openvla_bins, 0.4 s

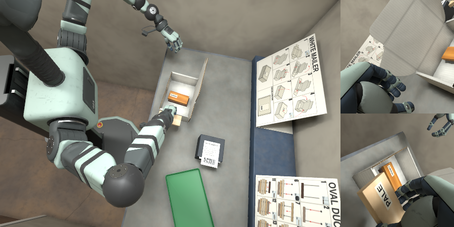R -4 21 869, 15 41 90, 19 -90 38, 46, tips 13 11 104, 18 69 105, 3 69 105, -10 65 101. L 19 -330 958, 21 53 82, -79 -40 46, 19, tips 13 -24 105, 18 -55 105, 4 -55 105, -10 -56 102. Base. Camera 1744, 5 -38 -92

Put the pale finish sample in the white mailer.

146 66 156 128 132 137 97 128 128 128 128 128 128 128 128 128 128 128 128 128 127 128 128 128 128 61 128 128 128 128 128 128 128 128 128 128 128 128 128 128 128
